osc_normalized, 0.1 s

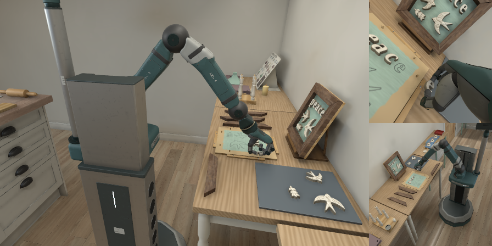R 98 -558 890, 0 0 -100, 4 -100 0, 13, tips 17 27 107, 18 65 108, 6 45 63. Base. Camera -784 -406 1432, 89 18 -42, 20 -98 1

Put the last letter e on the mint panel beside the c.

[0.000, 0.000, 0.000, 0.000, 0.000, 0.000, 1.00, 0.000, 0.000, 0.000, 0.000, 0.000, 0.000, 0.000, 0.000, 0.000, 0.135, 0.000, -0.001]
